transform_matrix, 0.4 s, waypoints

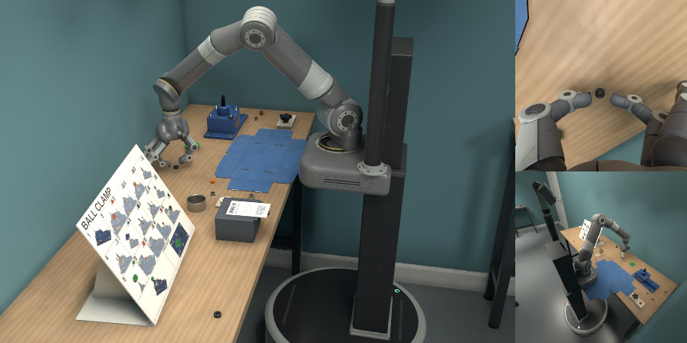R 616 44 17, 0 0 -100, 74 67 0, 29, tips 0 -27 157, 30 124 157, 0 25 160, -30 124 157. Base. Camera -110 1823 953, 21 -87 -45, -97 -23 -1
matrix: -0.667 0.745 -0.003 0.616 0.745 0.667 0.002 0.044 0.003 -0.001 -1.000 0.017; gripper: 0.029; thumb: 0.000 -0.027 0.157; index: 0.030 0.124 0.157; middle: 0.000 0.025 0.160; ring: -0.030 0.124 0.157
base: 0.000 0.000 0.000

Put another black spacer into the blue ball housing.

matrix: -0.677 0.736 0.003 0.616 0.736 0.677 -0.004 0.044 -0.005 -0.001 -1.000 0.009; gripper: 0.027; thumb: 0.000 -0.024 0.157; middle: 0.000 0.022 0.160
